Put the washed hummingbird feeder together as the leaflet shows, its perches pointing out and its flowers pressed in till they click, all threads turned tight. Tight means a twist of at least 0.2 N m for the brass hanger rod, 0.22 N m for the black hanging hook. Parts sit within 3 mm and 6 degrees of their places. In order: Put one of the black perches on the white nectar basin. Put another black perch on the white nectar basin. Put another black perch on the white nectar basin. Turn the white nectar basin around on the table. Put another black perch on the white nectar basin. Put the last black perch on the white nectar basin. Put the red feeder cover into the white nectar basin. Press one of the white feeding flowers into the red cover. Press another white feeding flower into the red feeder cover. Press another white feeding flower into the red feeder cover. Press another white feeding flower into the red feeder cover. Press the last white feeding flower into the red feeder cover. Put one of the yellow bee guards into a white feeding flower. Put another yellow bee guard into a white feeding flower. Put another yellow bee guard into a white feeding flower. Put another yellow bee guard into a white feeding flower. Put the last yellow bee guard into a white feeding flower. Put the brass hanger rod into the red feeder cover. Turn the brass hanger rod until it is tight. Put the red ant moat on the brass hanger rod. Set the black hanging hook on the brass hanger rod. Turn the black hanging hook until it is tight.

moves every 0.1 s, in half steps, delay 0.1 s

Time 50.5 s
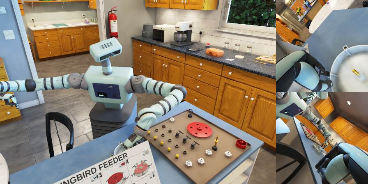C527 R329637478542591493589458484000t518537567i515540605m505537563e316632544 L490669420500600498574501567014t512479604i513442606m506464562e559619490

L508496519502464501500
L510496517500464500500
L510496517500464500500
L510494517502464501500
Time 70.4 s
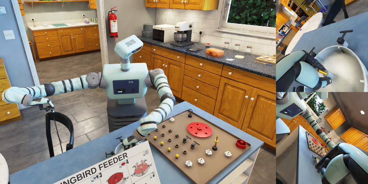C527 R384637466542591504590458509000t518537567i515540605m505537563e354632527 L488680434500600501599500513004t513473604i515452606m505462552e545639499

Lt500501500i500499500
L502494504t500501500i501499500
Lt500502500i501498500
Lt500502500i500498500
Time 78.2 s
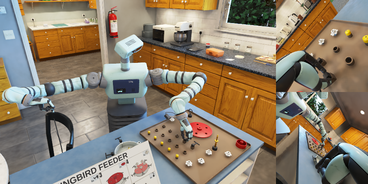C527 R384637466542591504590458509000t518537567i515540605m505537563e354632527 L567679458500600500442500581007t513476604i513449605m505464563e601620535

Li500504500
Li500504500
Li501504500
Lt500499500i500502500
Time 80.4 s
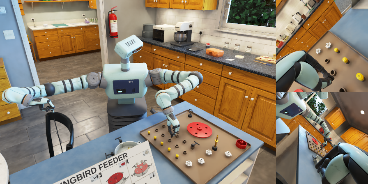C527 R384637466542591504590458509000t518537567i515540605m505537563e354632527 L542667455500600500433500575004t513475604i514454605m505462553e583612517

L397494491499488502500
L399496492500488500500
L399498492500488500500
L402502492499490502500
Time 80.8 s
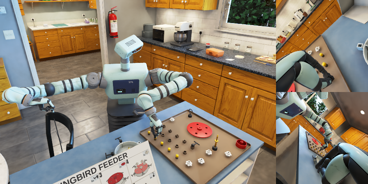C527 R384637466542591504590458509000t518537567i515540605m505537563e354632527 L519667453500600500426500568004t513475604i514454605m505462553e562609506

L418510494499492502500
L438514496499492502500
L467508501
hold
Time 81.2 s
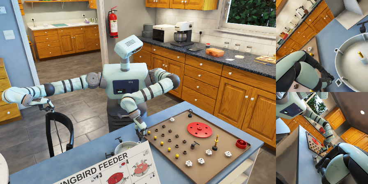C527 R384637466542591504590458509000t518537567i515540605m505537563e354632527 L502670451500600500422500563004t513475604i514454605m505462553e548609502

hold
hold
hold
hold
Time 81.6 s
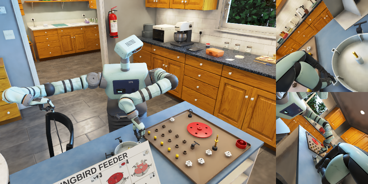C527 R384637466542591504590458509000t518537567i515540605m505537563e354632527 L502670451500600500422500563004t513475604i514454605m505462553e548609502

L502498504500498500500
L504500505501498498500
L504504505502498497500
L504506505502498497500
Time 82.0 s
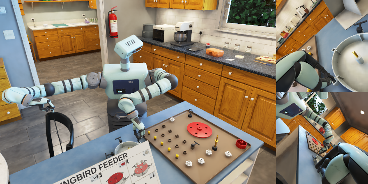C527 R384637466542591504590458509000t518537567i515540605m505537563e354632527 L502670451500600501421500562004t513475604i514454605m505462553e547609502

L502506504502496497500
L502506504502496497500
L502506504502498497500
L502504501
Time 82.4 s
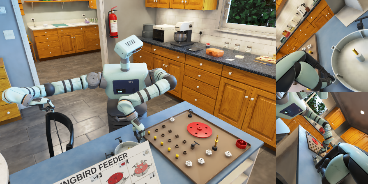C527 R384637466542591504590458509000t518537567i515540605m505537563e354632527 L502672452503600503420501560004t513475604i514454605m505462553e545610501

L502504501
L502504504
L502504504
L502504501
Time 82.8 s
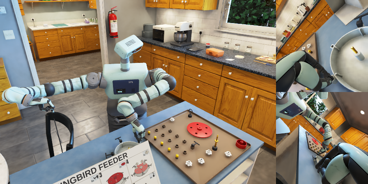C527 R384637466542591504590458509000t518537567i515540605m505537563e354632527 L502674452503600503420501560004t513475604i514454605m505462553e545611501

L502504501
L502506504
L502508504
L502508501
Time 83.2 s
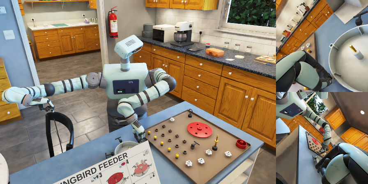C527 R384637466542591504590458509000t518537567i515540605m505537563e354632527 L502676452503600503420501560004t513475604i514454605m505462553e545612501

L502506501
hold
L502502504
hold
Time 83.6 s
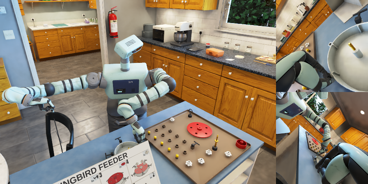C527 R384637466542591504590458509000t518537567i515540605m505537563e354632527 L502677452504600503420501560004t513475604i514454605m505462553e545613500

hold
L502498501t501494499i501506498
L502496501t500498500i500502500
Lt500501500i500499500
L502494504t500501500i500499500
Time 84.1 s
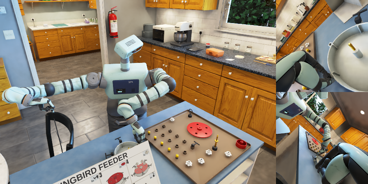C527 R384637466542591504590458509000t518537567i515540605m505537563e354633527 L502677452503600503420501560006t513476604i513453606m505462553e544613500

L502482504t500502500i500498500
L506470502t500502500i499498500
L524466501499504502500t500505500i499493500m500500501
L550468500499506502500i499491500m500499503
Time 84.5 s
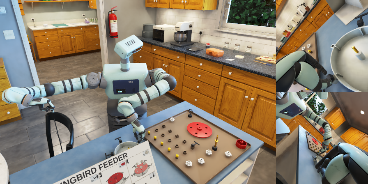C527 R384637466542590504590457509000t518537567i515540605m505537563e354632527 L504672452503600503421501561010t512478604i513450605m505462553e547610502

L580476497500510500500t500502500m500501505e574504515
L599486494500512500500t500499500i500496500m500503505e595516523
L609492494499512502500m500501505
L609494494499512502500m500500504
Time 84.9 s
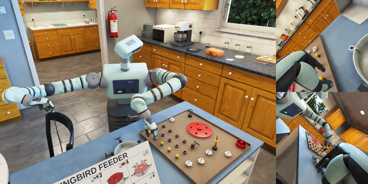C527 R384637466542591504590457509000t518537567i515540605m505537563e354633527 L524669450502600502426500567014t512480604i513443605m506464559e567611507

L609494494499512502500
L609496494499512502500m500500502
L609498494499512502500
L610498492499512502500
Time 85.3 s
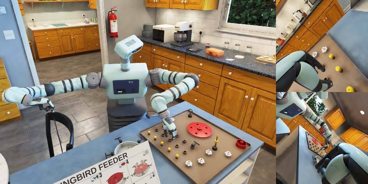C527 R384637466542590504590457509000t518537567i515540605m505537563e354633527 L548669448501600501433500574014t512479604i513442605m506464562e586615518

L610500492499514502500
L606504494499512502500
L592510496500510500500
L571512498500510500500
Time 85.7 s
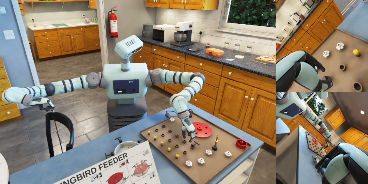C527 R384637466542591504590458509000t518537567i515540605m505537563e354633527 L571670447500600501440499580014t512479604i513442605m506464562e597618529

L540508500
hold
hold
hold
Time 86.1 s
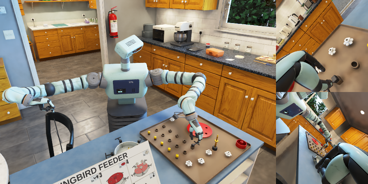C527 R384637466542591504590458509000t518537567i515540605m505537563e354633527 L576672446500600501442499582014t512479604i513442605m506464562e598619532

hold
hold
L499514502497500500500
L499530502
L500532503
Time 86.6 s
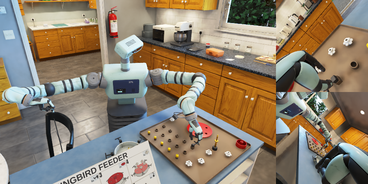C527 R384637466542591504590458509000t518537567i515540605m505537563e354633527 L575674446500600500442500581014t512479604i513442605m506464562e598621531

L500526503
L500514503
hold
hold
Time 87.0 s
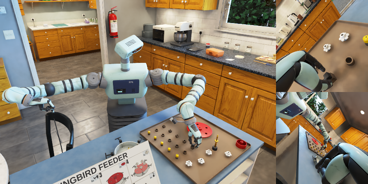C527 R384637466542591504590458509000t518537567i515540605m505537563e354632527 L575679446500600500442500581014t512479604i513442605m506464562e598622531

Lt500498500i500503500
Lt500495500i500506500
hold
Lt500496500i500506500
Lt500496500i501506500
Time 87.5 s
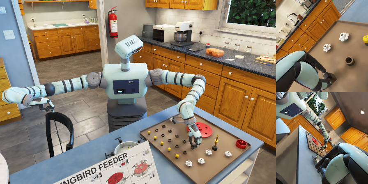C527 R384637466542591504590458509000t518537567i515540605m505537563e354633527 L575679446500600500442500581007t513475604i513447606m506464562e598622531

Lt500501500i501506500
Li501506500
Lt500497499i500503499
L500498503t501491498i501506497m500500499
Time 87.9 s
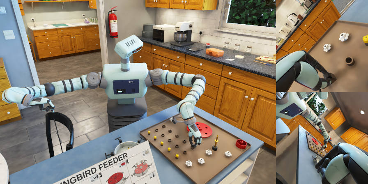C527 R384637466542591504590458509000t518537567i515540605m505537563e354633527 L575679446500600500442500581005t512476605i514453606m506464562e598622531

Lt501488497i501507496m500500497
hold
Li502508497m500500497
Lm500500497
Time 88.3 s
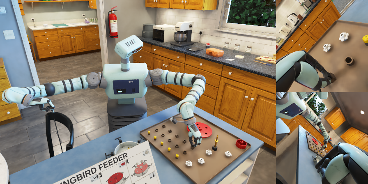C527 R384637466542591504590458509000t518537567i515540605m505537563e354633527 L575679447500600500442500581003t513474604i513453605m506464560e598622531

hold
hold
L502482501m500500497
L499468502
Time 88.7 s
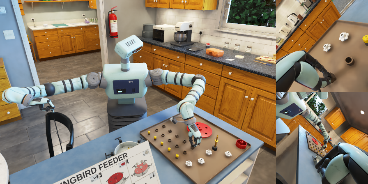C527 R384637466542591504590458509000t518537567i515540605m505537563e354633527 L575679447500600500442500581003t513473604i515453605m506463557e599622531

L493460500498506499500
L482460497498512499500i500509497m500499498
L456464489500522500500
L428470483500530500500
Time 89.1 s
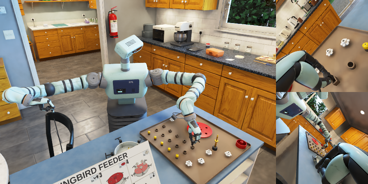C527 R384637466542591504590458509000t518537567i515540605m505537563e354632527 L572671445500600499448501585003t512473604i514452605m506463554e597619530

L416478480500534500500
L414484478500536500500
L414490478499536502500e467504463
L414492478499536502500
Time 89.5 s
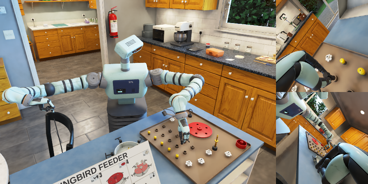C527 R384637466542591504590458509000t518537567i515540605m505537563e354632527 L553667440500600500472500596003t512473604i513452605m506462553e591620522

L413494480500534500500
L413496480499534502500
L414498478499536502500
L416498480499536502500
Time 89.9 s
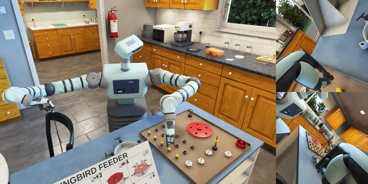C527 R384637466542591504590458509000t518537567i515540605m505537563e354632527 L534666435500600500498500600003t512473604i513452605m506462553e582622514

L414500478499534502500
L416502480499534502500
L426508482497532500500
L444514485497526500500t502491498
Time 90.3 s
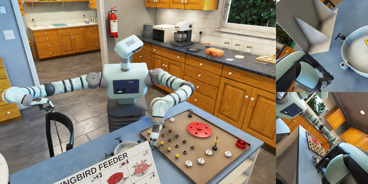C527 R384637466542591504590458509000t518537567i515540605m505537563e354632527 L514667430500600500525500597003t512473604i513452605m506462553e570626506

L469510495499514502500
hold
hold
hold
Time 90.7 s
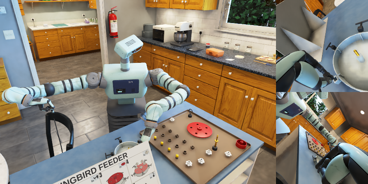C527 R384637466542591504590458509000t518537567i515540605m505537563e354632527 L508670428499600500534500594003t513473604i513452605m506462553e568628505

hold
L502498501
L502500501
L499502502500502497500
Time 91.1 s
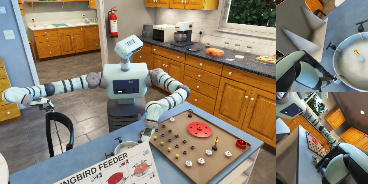C527 R384637466542591504590457509000t518537567i515540605m505537563e354632527 L508670428499600500534501594003t513473604i513452605m506462553e568628505

L499504502
L502504501500500497500
L502506501500500497500
L500506503501500498500
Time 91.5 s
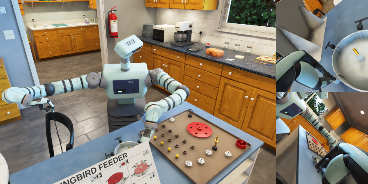C527 R384637466542591504590458509000t518537567i515540605m505537563e354632527 L508672427502600500534500594003t513473604i513452605m506462553e566629504

L500506503501500498500
L502504504
L502504504
L500504503
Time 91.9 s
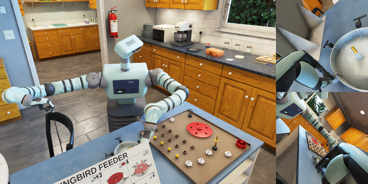C527 R384637466542591504590458509000t518537567i515540605m505537563e354632527 L508673428503600500534499594003t513473604i513452605m506462553e566629504

L502504501
L503504502
L502504504
L500506503
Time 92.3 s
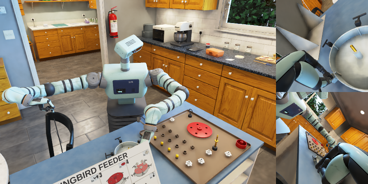C527 R384637466542591504590458509000t518537567i515540605m505537563e354632527 L508675427502600500534499594003t513473604i513452605m506462553e566630504

L500508503
L502508504
L502506504
L502502501
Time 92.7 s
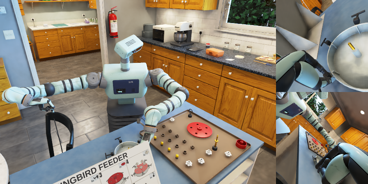C527 R384637466542591504590458509000t518537567i515540605m505537563e354632527 L508677428503600500534499594003t513473604i513452605m506462553e566631504

L502502501
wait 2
L502498501t501496499i501504499
Lt500499500i500499500
L502496504t500501500
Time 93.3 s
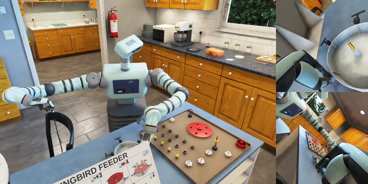C527 R384637466542591504590458509000t518537567i515540605m505537563e354632527 L508677427503600500534499594004t513474604i513452606m506462553e566632504

L502494504t500501500i500498500
L500480503t500502500i500498500
L504466505500498500500t500503500i499497500e497478498
L519462514500488500500t500508500i499490500m500500502
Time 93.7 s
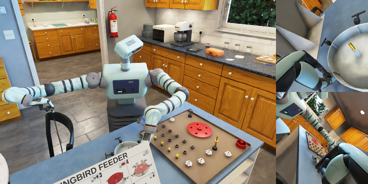C527 R384637466542591504590458509000t518537567i515540605m505537563e354632527 L508675427502600500534499594007t513476605i513450606m506462553e566629504

L535462523500476500500t500513500i499486500m500503504
L549470534500468500500t500512500i500486500m500501506
L561480543500464500500t500507500m500500505
L567486545500462500500m499499505
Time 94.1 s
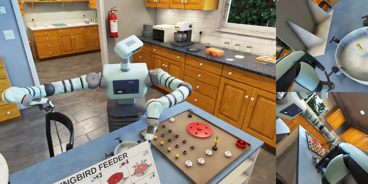C527 R384637466542590504590457509000t518537567i515540605m505537563e354633527 L518668434502600500512500599027t513488605i513434606m506464559e575623509

L568490543502462501500
L568494543502462501500m500500502
L567494545502462501500
L567494545502462501500
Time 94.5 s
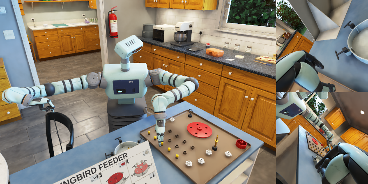C527 R384637466542590504590457509000t518537567i515540605m505537563e354633527 L531667442501600500486500599028t513489605i513433606m505464562e585618517

L568498546501462498500
L568498546501462498500
L567498545503462500500
L567498545503462500500
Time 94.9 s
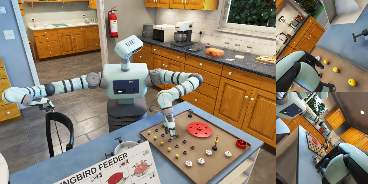C527 R384637466542590504590457509000t518537567i515540605m505537563e354633527 L545667452501600501459500591028t513489605i513433606m505464562e592615525

L567498545500462500500
L567498545500462500500
L567498545501462498500
L567498545501462498500
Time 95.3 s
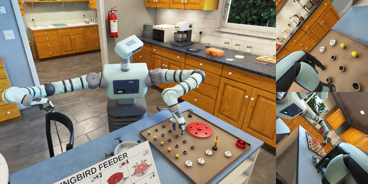C527 R384637466542591504590457509000t518537567i515540605m505537563e354633527 L559667462500600500435500576028t513489605i513433606m505464562e598612533

L568498543502462501500
L567500545502462501500
L567500545501462498500
L567502545501462498500
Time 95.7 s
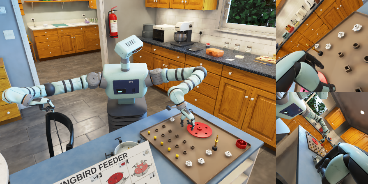C527 R384637466542591504590457509000t518537567i515540605m505537563e354633527 L576667472500600501414500551028t513489605i513433606m505464562e602610542

L567504545500462500500
L567508545500462500500
L565512543501462498500
L557520537501464498500
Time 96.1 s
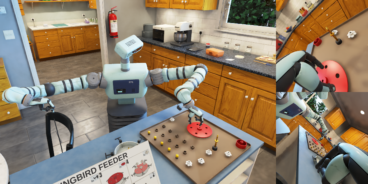C527 R384637466542591504590457509000t518537567i515540605m505537563e354633527 L588669481499600500404500527028t513489605i513433606m505464562e606610551

L545528531500468500500
L526518519500480500500
L510504507
hold
